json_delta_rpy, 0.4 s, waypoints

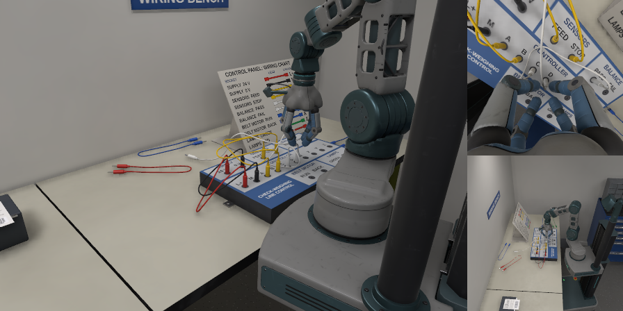R 312 -299 941, 0 0 -100, -25 -97 0, 30, tips 0 -26 157, 23 0 157, 0 23 157, -24 0 157. Base. Camera -93 601 1317, 53 -75 -41, -82 -58 0

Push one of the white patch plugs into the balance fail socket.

{"arm": {"position": {"x": 22.1, "y": 3.4, "z": 40.0}, "rotation": {"roll": -0.8, "pitch": -2.7, "yaw": 11.2}, "grip": 0.07, "thumb": {"thumb_x": 0.0, "thumb_y": 10.9, "thumb_z": -4.0}, "index": {"index_x": -15.1, "index_y": 0.0, "index_z": -6.0}, "middle": {"middle_x": 0.0, "middle_y": -15.1, "middle_z": -6.0}, "ring": {"ring_x": 15.7, "ring_y": 0.0, "ring_z": -6.0}}, "base": {"forward": 0.5, "left": 0.0, "turn_left": 0.0}}
